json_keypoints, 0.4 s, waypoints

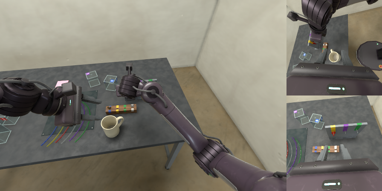R 591 -7 193, 64 0 -77, 2 -100 1, 40. L 419 110 298, 30 -60 -75, -93 0 -37, 46. Base. Camera 134 -9 669, 66 -9 -74, -13 -99 0
{"right": {"points": [514.4, -6.7, 285.9, 590.2, 23.6, 192.9, 591.1, -36.8, 193.6]}, "left": {"points": [383.8, 181.4, 387.5, 388.6, 109.9, 285.7, 450.3, 110.0, 310.2]}, "base": [0.0, 0.0, 0.000]}

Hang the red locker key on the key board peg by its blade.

{"done": true}
